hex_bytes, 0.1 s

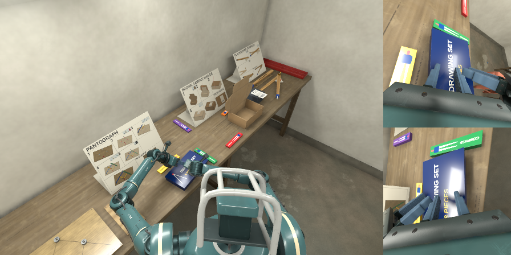R 6 1055 832, -9 78 62, 85 38 -36, 34. L -55 1055 871, 69 66 30, 64 -35 -68, 34. Base. Camera 1112, 0 67 75, 100 0 0

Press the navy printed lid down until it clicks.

81E7E97D0800800800AFD82A8147D0800800800B04800800800
